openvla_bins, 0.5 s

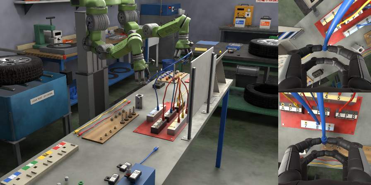R 30 -45 1671, 22 94 26, -32 32 -89, 9, tips 18 -13 130, 18 12 130, -18 5 129, -18 -5 129. L 279 -186 1838, 3 97 25, -89 14 -43, 9, tips 18 13 131, 18 -12 131, -18 -5 129, -18 5 129. Base. Camera 720, 1 -94 -34

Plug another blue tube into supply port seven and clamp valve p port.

168 145 189 123 172 135 0 128 129 128 128 126 126 128 126 126 128 130 127 136 163 155 123 125 124 0 128 128 128 128 128 128 128 128 128 128 128 128 128 128 128
